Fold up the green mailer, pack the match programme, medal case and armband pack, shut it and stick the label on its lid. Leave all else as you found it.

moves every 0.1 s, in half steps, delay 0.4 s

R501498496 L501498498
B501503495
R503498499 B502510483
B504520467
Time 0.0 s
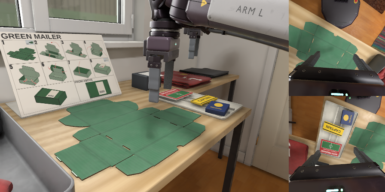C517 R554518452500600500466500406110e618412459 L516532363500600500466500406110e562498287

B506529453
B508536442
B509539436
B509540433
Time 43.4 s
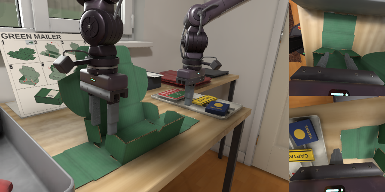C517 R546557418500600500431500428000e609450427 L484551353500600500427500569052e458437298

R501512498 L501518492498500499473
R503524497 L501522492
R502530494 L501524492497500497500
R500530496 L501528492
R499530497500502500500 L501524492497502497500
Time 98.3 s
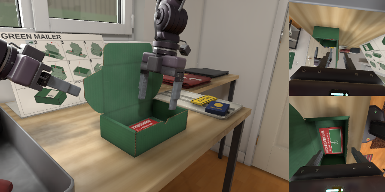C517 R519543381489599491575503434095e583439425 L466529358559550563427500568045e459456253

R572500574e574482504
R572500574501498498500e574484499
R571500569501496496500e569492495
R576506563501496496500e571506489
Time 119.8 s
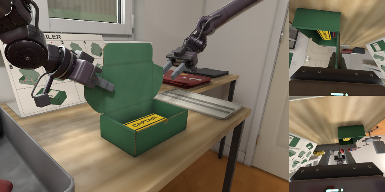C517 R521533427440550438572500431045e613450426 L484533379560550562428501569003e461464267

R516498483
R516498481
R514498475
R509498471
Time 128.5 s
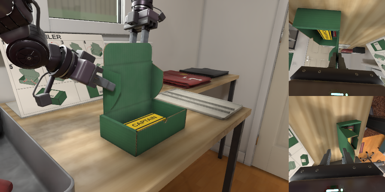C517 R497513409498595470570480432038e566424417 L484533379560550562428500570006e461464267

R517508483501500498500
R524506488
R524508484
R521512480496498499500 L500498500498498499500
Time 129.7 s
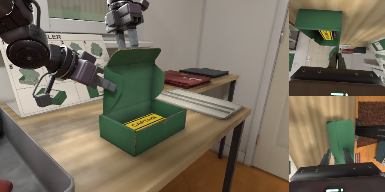C517 R496516391522595479568470433038e551419404 L485533378561550561429499571006e461464268

R503526497496498499500
R503518497498498499500
hold
hold
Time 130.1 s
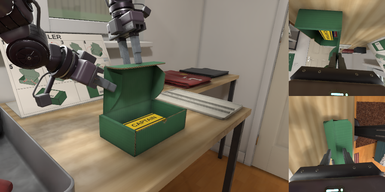C517 R498520390524595478567467434038e550422403 L485533378561550561429499571006e461464268

hold
R504502500501500503496 L500498500498498499539
hold
R503502499500500500500
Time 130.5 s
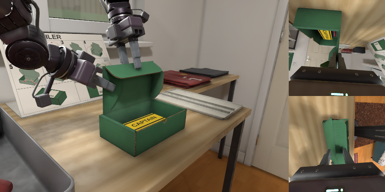C517 R497523390525594476568466435038e549424403 L484533379561550562429500570006e461464267

hold
hold
hold
hold
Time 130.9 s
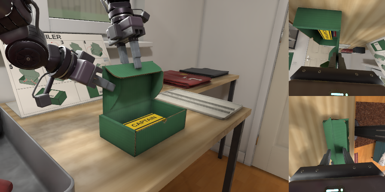C517 R498523390525594476568466435035e549423403 L484533379561550562428501570006e461464268

hold
L499500491
L489500474500498500500
L469498458
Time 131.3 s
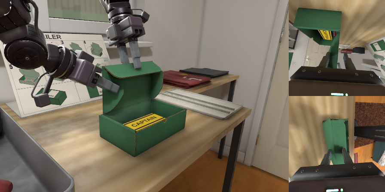C517 R498523390525594476567465435035e549424403 L484533378560550562428501569045e461464267

L452498447
R507504499505500504500 L452502464497504501500
R514508497511498511500 L466508499490512498500
R518508492515498517500 L477512525486518497500
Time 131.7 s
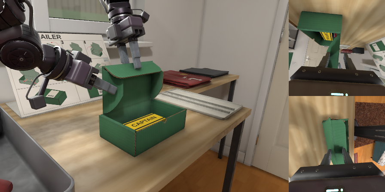C517 R498523390525594476567465435035e549424403 L480533373560550563427501569045e461463263

R521510491516498519500 L480512533484522498500
R524512488516500519500 L479512530482522497500
R524514488517500517500 L477512530484520496500e523472649
R515510489514500514500e513494510 L481504525489514500500e528480619
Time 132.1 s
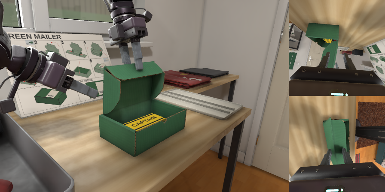C517 R499523388519597483570474433035e554422408 L471535371565552555433506574045e459460272

R508506497 L489496511495506502500e519492561
Le508500523
L503500497
hold
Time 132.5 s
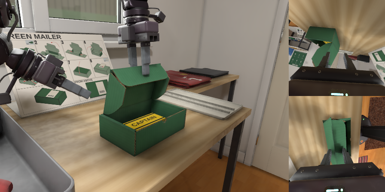C517 R503525385507600493572490432035e560420413 L466537377573556539445516582045e462455299

L518512514497500503500
L538538534490500509500
L553552551486500514500
L559552558485498516500
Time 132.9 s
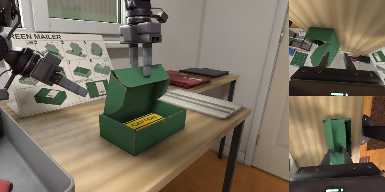C517 R503525385507600494572491431035e560420413 L466537377573556538445516582045e463455301

R504506500503500503500 L559546558486498514500
R508508497506498507500 L558538553487500512500
R509510493509498510500 L554530543489500511500
R512512492511498511500 L552524527493498508500
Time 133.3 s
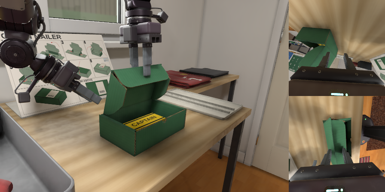C517 R503525385507600494572491432035e560420413 L475547388568566533443519580045e470459311

R513516490514500514500 L539514511496498505500
R515520489517500517500 L518504503
R517522485520500521500
R519526484521500523500 L501498496
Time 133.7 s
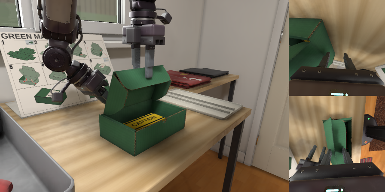C517 R505526383501600499574499432035e562420414 L487555397563573527441522578045e481462322

R519528484521500523500
R517530485521500523500e479518487
R516530487522500521500e470524479
R513530488522500521500e465532475
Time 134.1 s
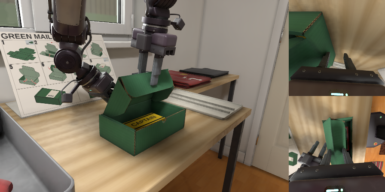C517 R509530380486598513572519433036e562421414 L489556398562574527441521578045e482462322

R510524491515500517500e473528481
R504512495507500509500e488516491
Re498508499
hold
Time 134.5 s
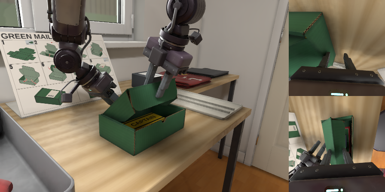C517 R512536377470591529567542438036e556426410 L489556398562574527441521578045e482462322

hold
R501514496507500509503
R502528494517500517500
R503532493520500521500
R502530494518500520500e469552460
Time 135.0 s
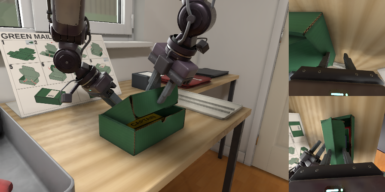C517 R513538376466589531565546440035e554428409 L489556398562574527441522578045e482462322

R503520493506500507500
R507508492492500493497e516500519
R510502491486500486500e534498539
R510504491484500485500
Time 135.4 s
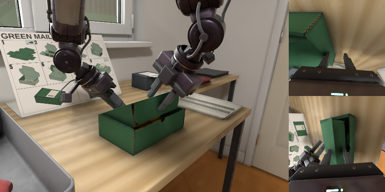C517 R514543375456580541559560446039e547438401 L489556398562574527441521578044e482462322

R510508491482500480507
R509512493477500476510
R507514492476500473500
R505514493476500473500
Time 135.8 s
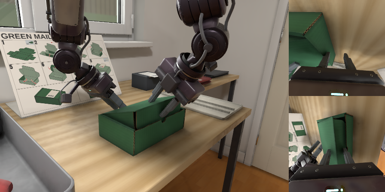C517 R515545374460584537562554443039e552438406 L489556398562574527441522578045e482462322

R504514495474500473500
R503512499474502473491
R503508499477500476500e507500505
R503506499480500479500
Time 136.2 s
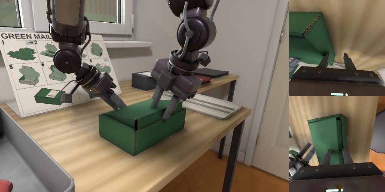C517 R517548372477595522570532436040e557436411 L489556398562574527441522578045e482462322

R501508498488500487500
R501510498
R503508497
hold
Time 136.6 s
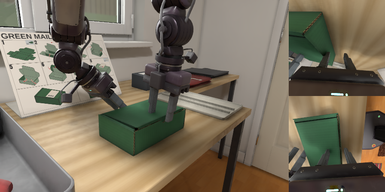C517 R517550372496600504574506432047e560436413 L489556398562574527441522578045e481462322

hold
hold
hold
R499478508503500503492 L483478484497500503503
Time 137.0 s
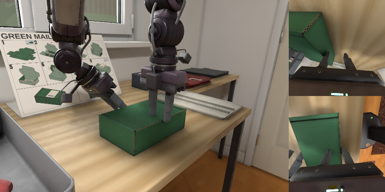C517 R517551372499600501574501432038e559437413 L489556398562574527441521578045e481462322

R497452523508500507500 L460460471493500506500
R495444545512500513500 L449448454492500510500
R500450565515500517500 L456450437489500513500
R506462582516500519500e555458530 L469454427486498518500
R511472592516500519500e572474535 L485460423489496522500
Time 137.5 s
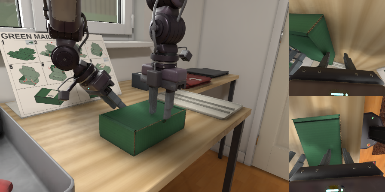C517 R516546375496600503573505432038e561433415 L484552396560576525440522577046e477459320

R513474598516500519500e590500540 L504466420494492526500e451492390
R512476600516500519500e601516538 L519472419497490529500e466500392
R513476602518500520500e600512529 L527474420500490532500e477494401
R515476603518498520500e606518521 L532478420502490533500e487498413
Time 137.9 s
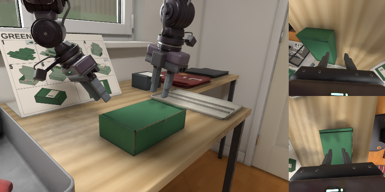C517 R517538392482597515572523434030e574425422 L476542381549585519436520574048e462452301

R515478603517500522500e605518512 L523484447502494522500e495500447
R517486604517500522500e604524503 L511492478e501504487
R517494604518500520500e599530494 Le500502504
R521502605518500520500e587532487 L500502500498500499500
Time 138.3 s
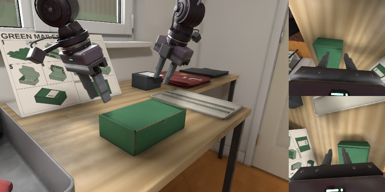C517 R520532415468591527567542439030e598428429 L481536363525594523427503568048e456451277

R524506602518498520500
R525506598517498522500e562524484
R525504598517500522500
R525506600518500520500
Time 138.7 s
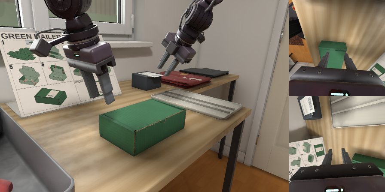C517 R524531439455581538559559445030e620434428 L482536361521595523426500567048e456451274

R523506599518498520500
R524506598517498522500e504526495 L500500500
R524506598517498522500
R523506593515498521500
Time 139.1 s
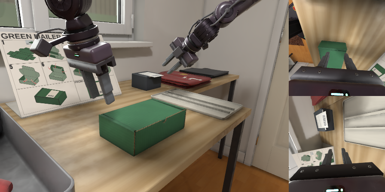C517 R530533462444567548549574454030e631438424 L482536361521595523426500567048e456451274

R511502558511498515500
R502500518
hold
hold
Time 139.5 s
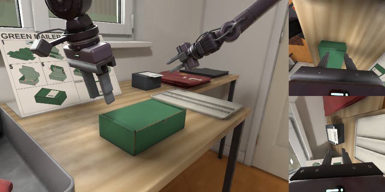C517 R536534484434551555537586465030e630444424 L482536361521595522426500567048e456451275

hold
hold
hold
R497498497 L501500496
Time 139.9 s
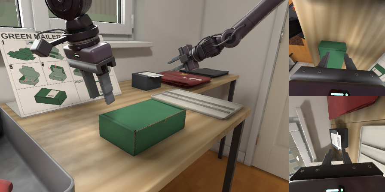C517 R536534487432548556535588467030e629445424 L482536361521595523426500567048e456451274

R497498497
L500500496
hold
hold
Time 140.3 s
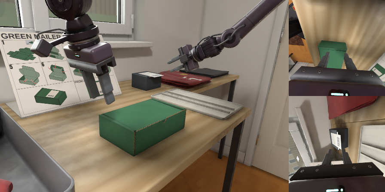C517 R536535487432548556535588467030e629445424 L482536361521595522426500567048e456451274

R487522510509500510500
R474546522518500520500
R467552523522500521500
R467540523522500521500
R468526522514500514500
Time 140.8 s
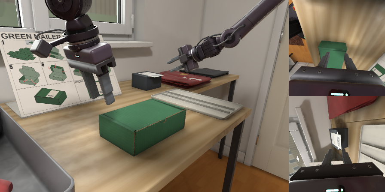C517 R535535488432547556534588468030e626448424 L482536361521595522426500567048e456451274

R470512522
R475502520
R481500514
R489498506500500500500
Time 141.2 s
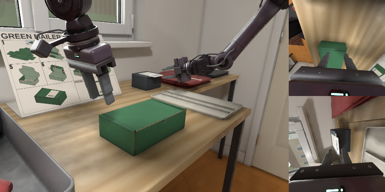C517 R528546494426528561520596481030e610466421 L482536361521595522426500567048e456451274

hold
hold
hold
hold
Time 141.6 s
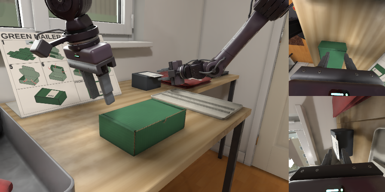C517 R523547498426526562519597482030e605470419 L482536361521595522426500567048e456451274

R501496498
R501494498
hold
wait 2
R501496496502500501470
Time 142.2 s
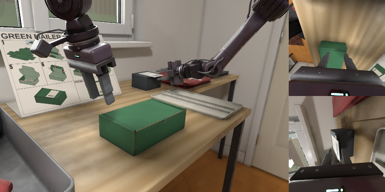C517 R523547499426526562519597482030e605470419 L482536361521595522426500567048e456451274

hold
R499498497500500500500
hold
R501496496
hold
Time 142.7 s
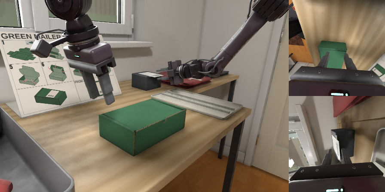C517 R523547499426525562519597483030e605470419 L482536361521595522426500567048e456451274

R511492487
R529480471e533466520
R545466458
R552456450
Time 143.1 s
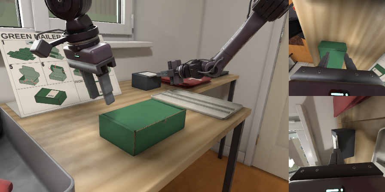C517 R523546499426525562518597483000e605470419 L482536361521595522426500567048e456451274

R553452443
R549452436
R535460423
R518468412
